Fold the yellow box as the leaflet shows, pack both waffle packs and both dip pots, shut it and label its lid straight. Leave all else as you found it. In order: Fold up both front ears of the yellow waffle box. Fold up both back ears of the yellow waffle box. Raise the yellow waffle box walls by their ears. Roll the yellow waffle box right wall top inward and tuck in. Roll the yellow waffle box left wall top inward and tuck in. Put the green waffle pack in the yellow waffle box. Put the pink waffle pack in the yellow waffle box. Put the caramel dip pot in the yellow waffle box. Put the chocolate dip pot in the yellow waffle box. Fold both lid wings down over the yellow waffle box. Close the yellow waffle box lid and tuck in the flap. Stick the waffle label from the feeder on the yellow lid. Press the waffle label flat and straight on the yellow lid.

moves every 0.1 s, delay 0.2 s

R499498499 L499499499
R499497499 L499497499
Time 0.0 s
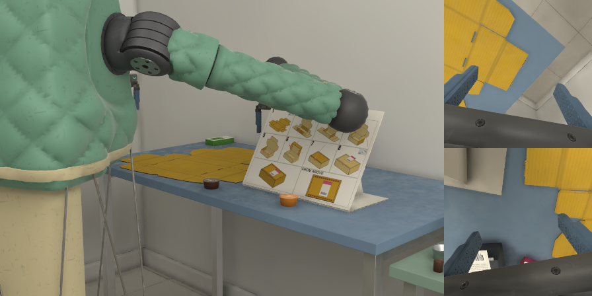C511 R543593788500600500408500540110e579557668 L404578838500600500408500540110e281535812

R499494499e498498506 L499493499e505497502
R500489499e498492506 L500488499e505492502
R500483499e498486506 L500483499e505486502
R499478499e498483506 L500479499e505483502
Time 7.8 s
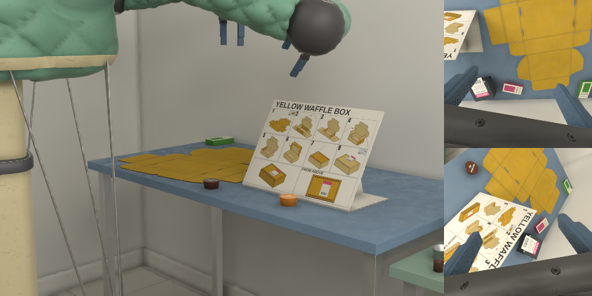C511 R545527730463572559491434574110e543501573 L506518802500600500453500588110e393475858

R462466541512512530500e505507524
R465464539510513532500e504508523
R470465536508513533500e504507523
R474466534507513534500e503509524
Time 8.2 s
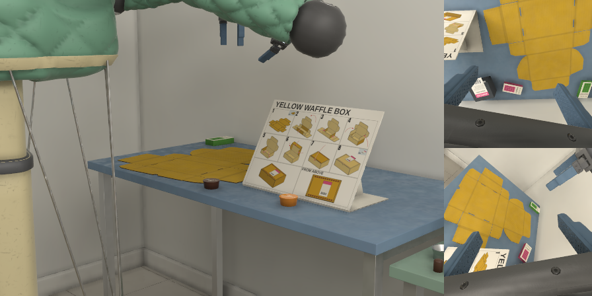C511 R529515748451543576529425560110e545502580 L506518802500600500453500588110e393475858

R480469532505514535500e502510523
R484473529503514537500e502510523
R488477528501515538500e502510524
R493483526499515538500e501510524
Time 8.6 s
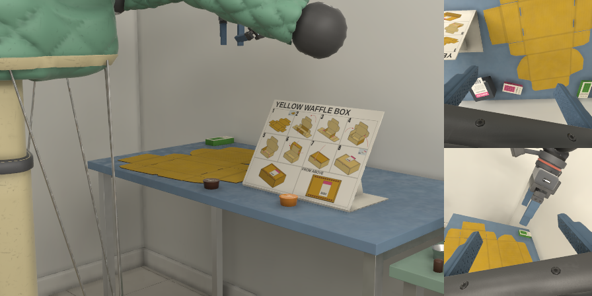C511 R518502763454512588571445544110e546503588 L506518802500600500453500588110e393475858

R496489524497515538500
R498498521495515538500
R499506519494516538500e500511524
R500514516492517537500e500510523
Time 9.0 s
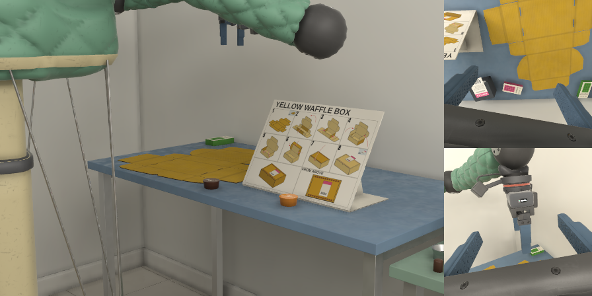C511 R515495774473493596596493527110e548504596 L506518802500600500453500588110e393475858

R499522512490517536500
R499528508488517535500
R499534502487517531500
R499538496485518527500
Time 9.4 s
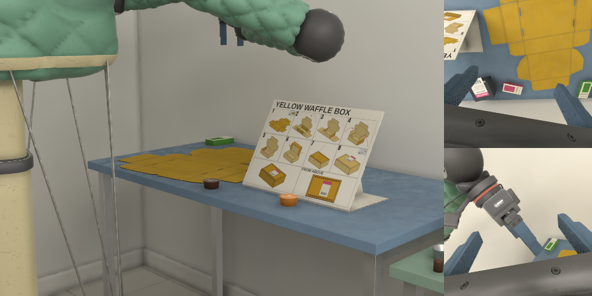C511 R515500782499497600589546502110e548506605 L506518802500600500453500588110e393475858

R500540490484519523500
R500542485483519522500e501500514
R499541483482519523500
R498536486482518525500
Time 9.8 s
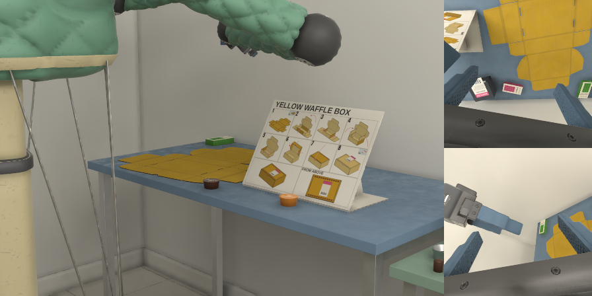C511 R515516781521521596561574471110e548509611 L506518802500600500453500588110e393475858

R497529491484516526500e503495522
R496522495486515525500e505490523
R494517496487514524500e505488524
R491514494487514523500e503491523
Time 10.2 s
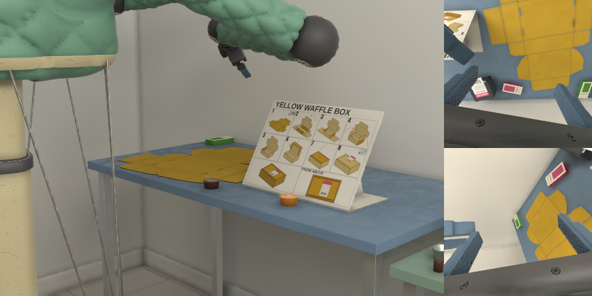C511 R514532776530552580522578441110e548509617 L506518802500600500453500588110e393475858

R489512493486513521500e503492522
R488509491486512519500e502493521
R485508490487512518500e502493520
R483507488487511516500e501493519
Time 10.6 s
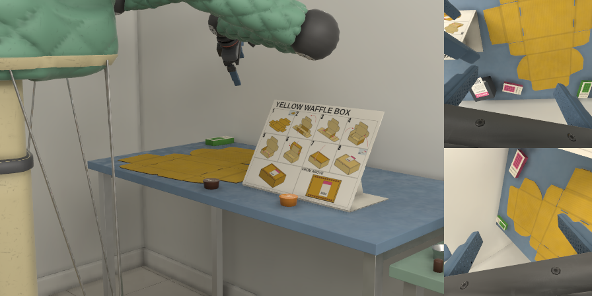C511 R512539775524574563486567427110e550505625 L506518802500600500453500588110e393475858

R482506487486510514500e500494520
R480505485485510512500e500494520
R479506483485510511500e499496519
R479505481485509509500e499496518
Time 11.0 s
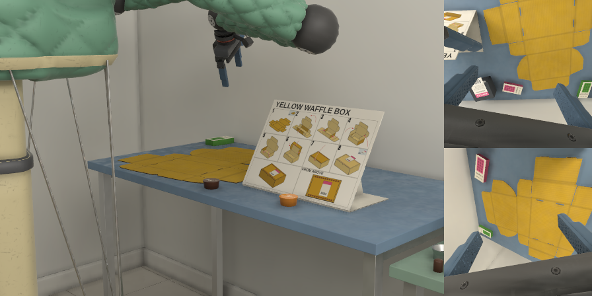C511 R505542771513589544460545421110e550502632 L506518802500600500453500588110e393475858

R481503480485507507500e499497516
R483502481486506506500e499497515
R484501482487506505500
R486500484489505503500
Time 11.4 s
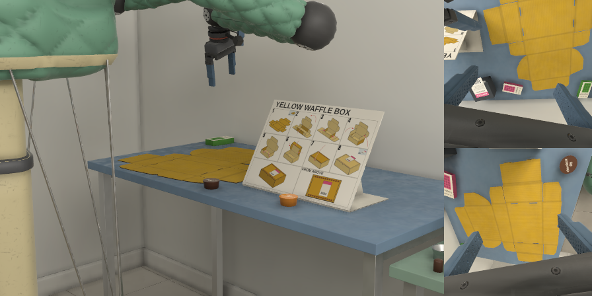C511 R497545764506597523445522419110e550500639 L506518802500600500453500588110e393475858

R488498486491504502500
R491498488492503502500
R492498490494502502500
R495498493496501501500
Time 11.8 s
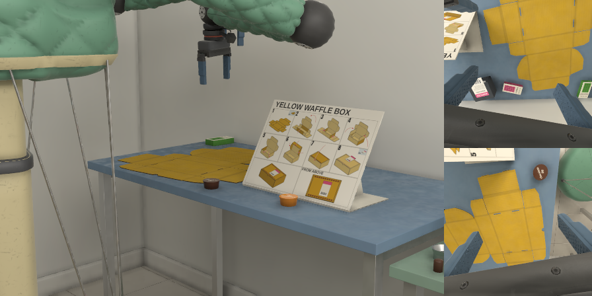C511 R491545758502600507438506422110e550500643 L506518802500600500453500588110e394475858

R497498496498501500500
hold
R499499498
hold
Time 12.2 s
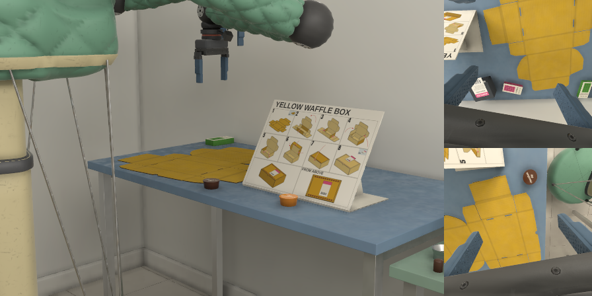C511 R489545755500600500436500423110e549500645 L506518802500600500453500588110e394475858

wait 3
R499498498
R499497497
hold
hold
R499499498
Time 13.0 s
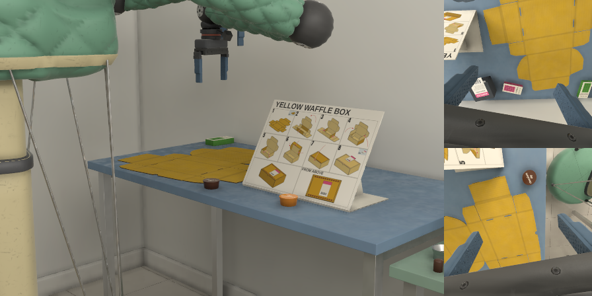C511 R489545755500600500436500423110e549500645 L506518802500600500453500588110e394475858

hold
R499500498500500500460 L498500499500500500460
R500502498500500500460 L495503499500500500460
R500506499500500500460e500500501 L488509501500501500460
R499511499500500500460 L478519503500503500460
R498517499500500500460 L467529506500505501460
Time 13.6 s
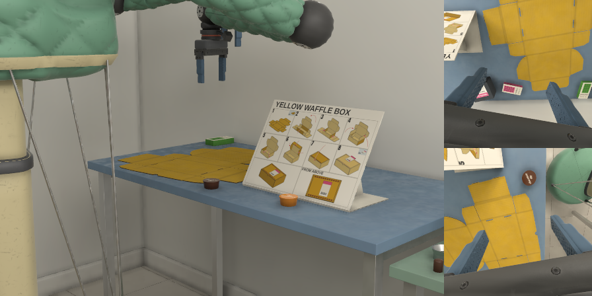C511 R489546755500600500436500423080e549500645 L505519803500600500453500588076e393475858

R498524498499500499460 L456538508500509501460
R499529498499500498460 L448543510499512502470
R500532499499500498460 L446544510499515502500
R500538498499500498474 L444546511499517503500
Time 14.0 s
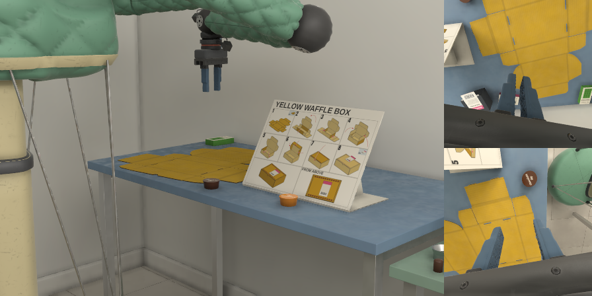C511 R489554755501600499436500423034e549502644 L490533806499600500462500593000e379478860

R500539498498500498500 L444545511500519503500e455497499
R500541498498500498500 L444545511500520503500
R500540498498500497500 L445543511500521503500
R500541498498500497500 L444544511500521504500
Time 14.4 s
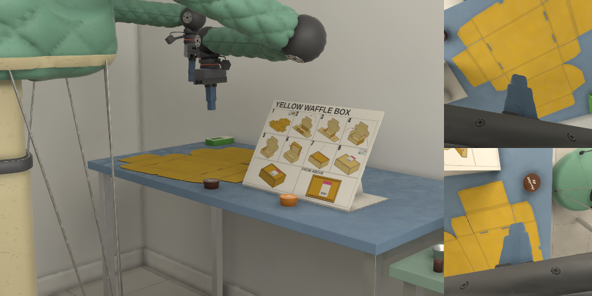C511 R489570755503600496436499423000e546509644 L468552811495600500486500599000e358478860

R499540499498499497500 L444544511500522503500
R499541499498499497500 L444545511500522503500
R500540499498500497500e490514510 L444545511501521503500
R499541498498500498500e489514509 L445546511502521503500
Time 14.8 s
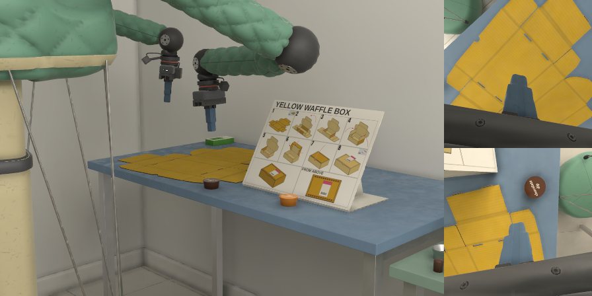C511 R489587755507599493437499423000e542516646 L445571816491600501517500599000e340476858

R499540498499500498500e488515510 L446547511502520503500
R500539498499500497500 L448549510501518503500
R500538498499500498500 L450552510501517502500
R500531499499500498500 L457552509501515502500
